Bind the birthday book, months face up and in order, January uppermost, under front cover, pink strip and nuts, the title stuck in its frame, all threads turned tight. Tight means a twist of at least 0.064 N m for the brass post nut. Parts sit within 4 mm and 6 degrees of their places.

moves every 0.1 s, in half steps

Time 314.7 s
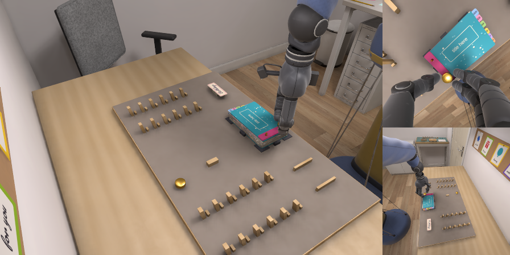C541 R558623396500600500526500597028t500474677i515525678m485525679e539492493

Rt500503500i500498500m500496500
Rt500505500i500495500m500494500
Rt500505500m500494500
Rt500505500i500495500m500494499
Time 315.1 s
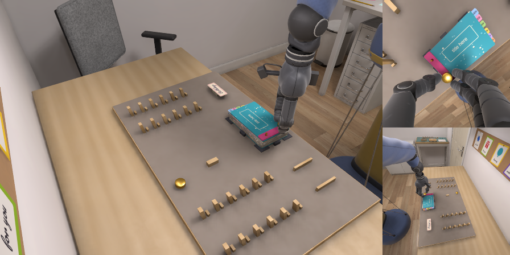C541 R558623396500600500526500597020t500478677i515521678m485520679e539492493

Rt500501500i500495500m500494500
Ri500495500m500494500
Rt500503499i500499500m500499499
Rt500508498i500497499m500497498
Rt500512496i500494498m500494497
Rt500513495i500492497m500491497
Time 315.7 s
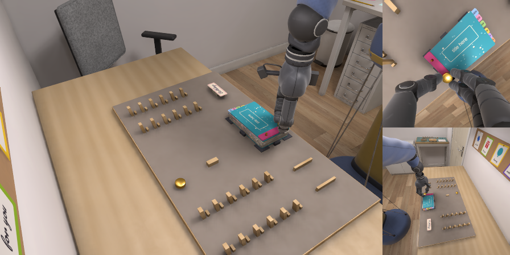C541 R558623395500600500526500597014t500481677i515518678m485517678e539492493

hold
Rt500512495i500491496m500490496
Ri500492497
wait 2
R502496500500542500500e496506502
R500496500500584500500
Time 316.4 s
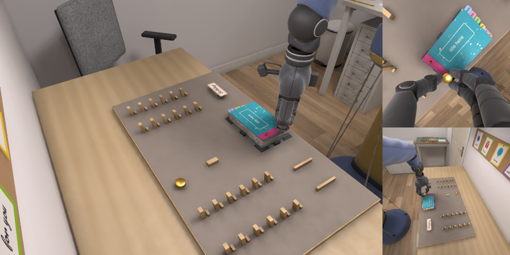C541 R558623396500600500544500590013t500481677i515517678m485516678e539493493

R500498502500602500500
R500498502500602500500e487528507
R500498502500602500500
R502496502500600502500e489522507
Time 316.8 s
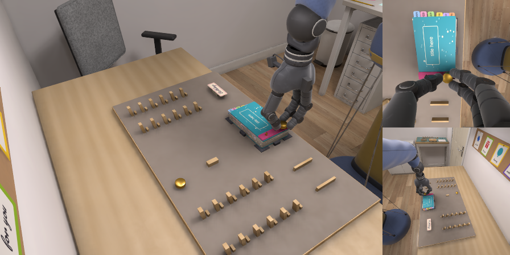C541 R558623396500600500589500545013t500481676i515517678m485516678e536498495

R502498502500598500500
R502498502500598500500e491520507
R502498502500592500500
R502496502500584500500
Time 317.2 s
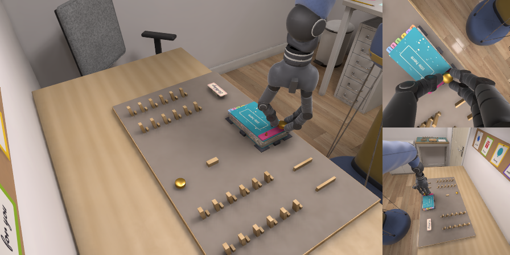C541 R558624396500600500595500470013t500482676i515517678m485517678e535502496

R502496502500578500500e502492502
R502498502500578500500e508478499
R504496502500578502500
R504498502500576500500
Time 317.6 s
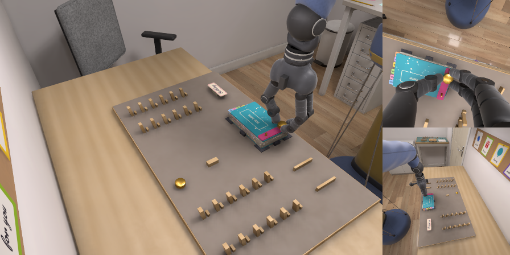C541 R558623397500600500565500424012t500483676i515515677m485519678e535500496

R502498500500552500500t500511496i500494498m500486495e494512506
R500498500500522500500
hold
R500498498
Rt500508497i500497499m500486495
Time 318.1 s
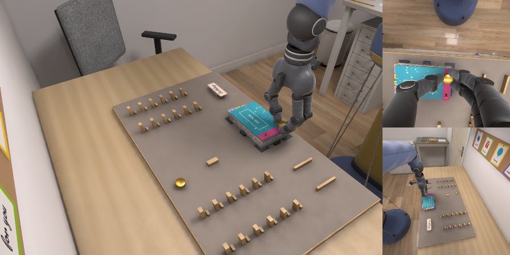C541 R558623397500600500552500415012t500483676i515514677m485520679e535501496

Rt500503499i500499500m500494499
Rt500499500i500501500m500501500
Rt500498500i500502500m500502500
Rt500497500i500503500m500503500
Rt500496500i500504500m500503500
Rt500495500i500507500m500504499
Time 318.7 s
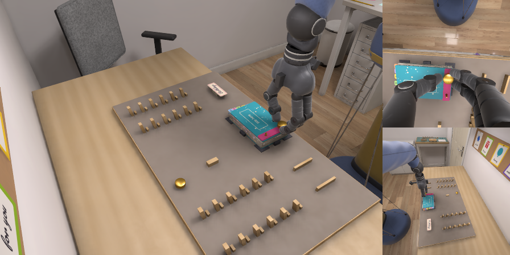C541 R558623397500600500552500414019t500479676i515518677m485524679e535501496

Rt500496500i500508500m500501499
Rt500497500i500507500
Ri500503501m500499500
Ri500500501
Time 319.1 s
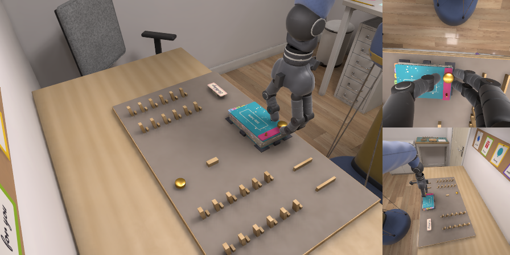C541 R558624397500600500552500414027t500475676i515526678m485525678e535501496

R504484500
R504470500
R502464498i500499500
R502470498
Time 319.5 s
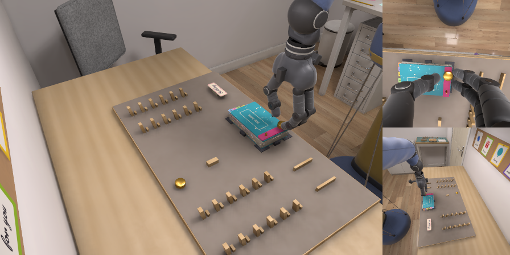C541 R558619397500600500552500415027t500475676i515525678m485525678e535499497

R502482498
hold
hold
hold
hold
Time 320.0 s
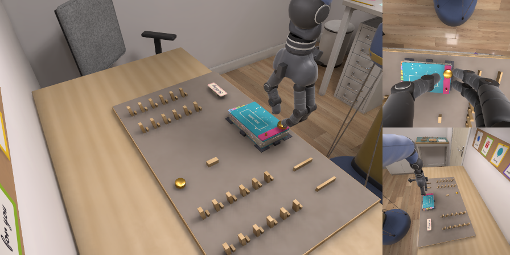C541 R558617397500600500552500415027t500475676i515524678m485524678e536498497

R481494487500476500500t500496501i500503500m500503500
R456492471500448500500e509482483
R439492461500430500500t500497500i500503500e518466469
R433492457500422502500e519470463
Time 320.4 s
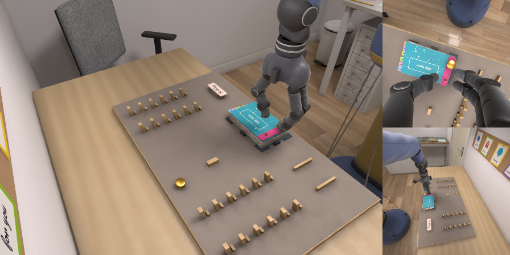C541 R550617392501600500575500434033t500472677i515527678m485527678e538494494

R429490454500416502500e515480459
R429492454500416502500e513488457
R429494454500416502500e516488453
R429498454500416502500e518490447
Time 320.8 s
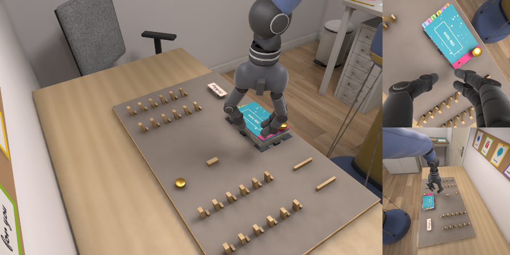C541 R535616382501600501599499489034t500471676i515528678m485527678e542490485

R429498456500416502500e518490445
R429498454500416502500e519494441
R429500454500414504500e521496435
R427502452500414504500e526498428
